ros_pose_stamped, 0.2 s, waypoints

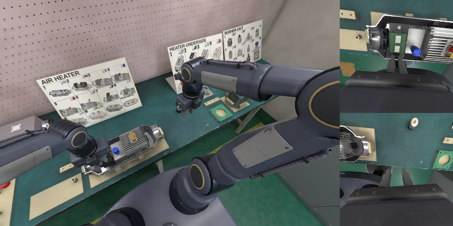R 311 -280 192, 0 0 -100, 16 -99 0, 30. L 313 118 130, 0 0 -100, 1 -100 0, 8. Base. Head -29 53. Camera 36 -36 672, 52 -29 -80, -49 -87 0
right_pose: {position: {x: 0.3107, y: -0.2798, z: 0.1925}, orientation: {x: 0.997, y: 0.083, z: 0.001, w: 0.000}}
right_gripper: {position: 0.0296}
left_pose: {position: {x: 0.3130, y: 0.1177, z: 0.1295}, orientation: {x: 1.000, y: 0.004, z: 0.001, w: 0.001}}
left_gripper: {position: 0.0079}
base: {forward: 0.0000, left: 0.0000, turn_left: 0.000}
head: {pan: -0.507, tilt: 0.930}

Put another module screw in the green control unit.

right_pose: {position: {x: 0.3110, y: -0.2798, z: 0.1924}, orientation: {x: 0.997, y: 0.082, z: 0.002, w: -0.001}}
left_pose: {position: {x: 0.3130, y: 0.1177, z: 0.1195}, orientation: {x: 1.000, y: 0.001, z: 0.003, w: 0.002}}
left_gripper: {position: 0.0000}
base: {forward: -0.0002, left: -0.0008, turn_left: 0.000}
